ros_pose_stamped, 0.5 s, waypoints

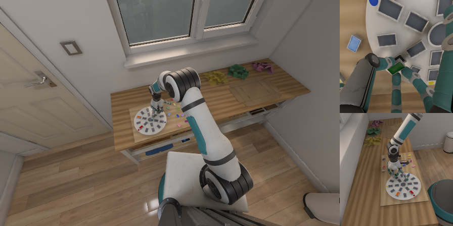R 563 340 51, 0 0 -100, 60 80 0, 20, tips 0 -17 146, 105 -34 135, 10 15 147, -10 15 146, -109 -35 132. Camera 12 195 886, 54 5 -84, 9 -100 0
pose: {position: {x: 0.5632, y: 0.3396, z: 0.0514}, orientation: {x: -0.314, y: -0.950, z: 0.001, w: 0.001}}
gripper: {position: 0.0196}
thumb: {thumb_x: 0.0000, thumb_y: -0.0174, thumb_z: 0.1464}
index: {index_x: 0.1053, index_y: -0.0341, index_z: 0.1348}
middle: {middle_x: 0.0102, middle_y: 0.0145, middle_z: 0.1466}
ring: {ring_x: -0.0105, ring_y: 0.0149, ring_z: 0.1461}
little: {little_x: -0.1094, little_y: -0.0355, little_z: 0.1324}

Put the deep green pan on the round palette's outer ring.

pose: {position: {x: 0.5639, y: 0.3411, z: 0.0428}, orientation: {x: -0.322, y: -0.947, z: 0.001, w: 0.001}}
gripper: {position: 0.0163}
thumb: {thumb_x: 0.0000, thumb_y: -0.0155, thumb_z: 0.1457}
index: {index_x: 0.1054, index_y: -0.0341, index_z: 0.1347}
middle: {middle_x: 0.0097, middle_y: 0.0130, middle_z: 0.1458}
ring: {ring_x: -0.0109, ring_y: 0.0134, ring_z: 0.1458}
little: {little_x: -0.1084, little_y: -0.0355, little_z: 0.1334}
